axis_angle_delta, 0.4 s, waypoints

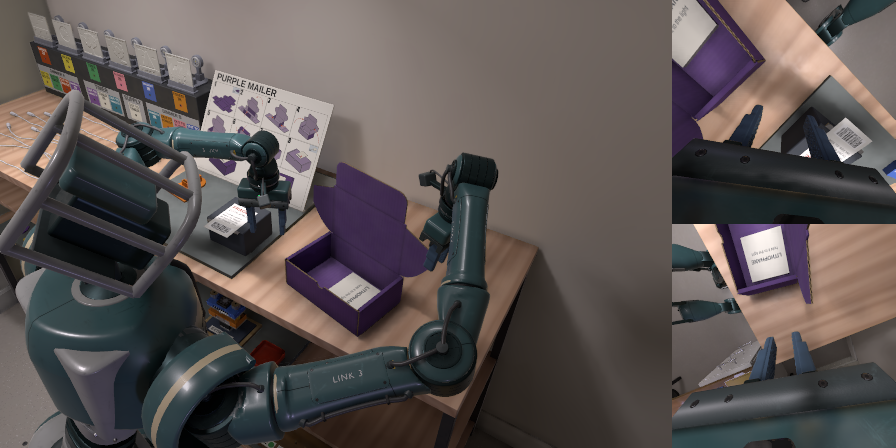R 520 -252 1084, 0 18 -98, 100 0 0, 23. L 435 145 981, 0 -1 -100, -62 79 -1, 58. Base. Camera -134 -613 1726, 57 54 -61, 70 -71 2

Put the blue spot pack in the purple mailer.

right position: 0.0 0.0 0.0
left position: -4.7 15.6 1.0; rotation: 0.02 0.01 1.00 27.7
base: 0.0 0.0 0.0
